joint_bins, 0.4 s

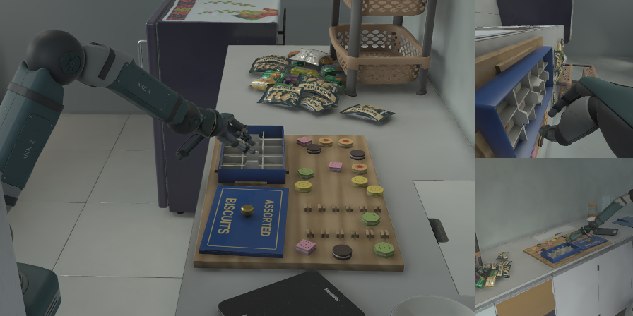R joints 37 29 101 -15 -55, 595 -434 95, 15 -74 -66, 99 7 15, 8, tips 15 30 124, 15 64 126, 7 43 74. Torso joints 535. Base. Camera -873 -536 783, 89 8 -44, 9 -100 -1

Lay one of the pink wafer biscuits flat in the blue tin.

128 129 126 129 128 22 128 128 128 128 128 128 128 128 128 128 136 128 128
